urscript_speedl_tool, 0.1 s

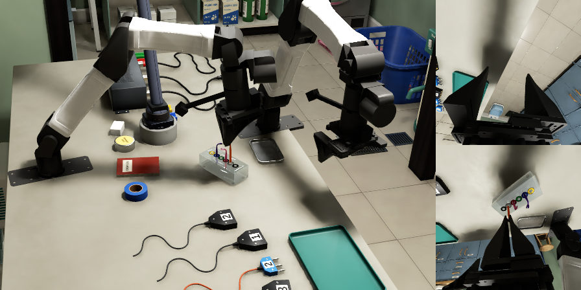R 33 785 1280, 16 98 9, -35 -3 94, 6. L 280 777 1220, -2 100 -1, 89 2 45, 75. Camera 889, 1 53 85, 100 -2 0

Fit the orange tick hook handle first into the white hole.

speedl(in_tool([0.002, 0.001, 0.008, 0.00, 0.00, 0.00]), a=5) # right
rq_move(240) # right
speedl(in_tool([0.000, 0.000, 0.000, 0.00, 0.00, 0.00]), a=5) # left
rq_move(0) # left
